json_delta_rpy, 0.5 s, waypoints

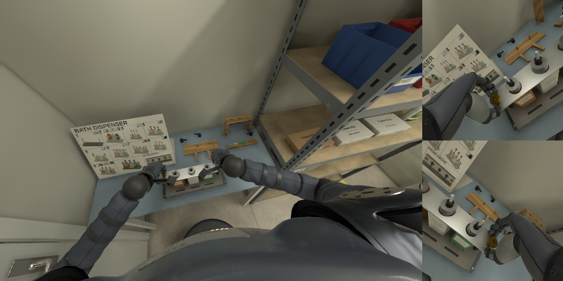R 397 -114 139, 0 -1 -100, 100 8 0, 30, tips 14 24 124, 23 68 125, 7 71 125, -10 40 62, -21 40 56. L 399 146 138, -1 -1 -100, -99 10 0, 28, tips 16 -26 124, 24 -70 126, 6 -69 125, -9 -40 62, -21 -40 56. Base. Camera 119 -17 763, 56 -13 -82, -23 -97 0

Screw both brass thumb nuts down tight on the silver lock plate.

{"right": {"position": {"x": 0.6, "y": 0.0, "z": 0.2}, "rotation": {"roll": 0.7, "pitch": 0.3, "yaw": 41.8}, "grip": 0.24, "thumb": {"thumb_x": 1.1, "thumb_y": 3.3, "thumb_z": 0.2}, "index": {"index_x": 0.8, "index_y": -0.7, "index_z": 0.1}, "middle": {"middle_x": -1.0, "middle_y": -3.3, "middle_z": 0.0}, "ring": {"ring_x": 0.0, "ring_y": 0.0, "ring_z": 5.0}, "little": {"little_x": 0.0, "little_y": -1.0, "little_z": 4.0}}, "left": {"position": {"x": 1.3, "y": -0.6, "z": 0.3}, "rotation": {"roll": 0.6, "pitch": 0.0, "yaw": 51.0}, "grip": 0.22, "thumb": {"thumb_x": -0.1, "thumb_y": -2.6, "thumb_z": -0.1}, "index": {"index_x": -0.9, "index_y": 3.2, "index_z": -1.0}, "middle": {"middle_x": 0.0, "middle_y": 2.8, "middle_z": -0.9}, "ring": {"ring_x": -1.0, "ring_y": 0.0, "ring_z": 5.0}, "little": {"little_x": 0.0, "little_y": 1.0, "little_z": 4.0}}, "base": {"forward": 0.0, "left": -0.1, "turn_left": 0.0}}
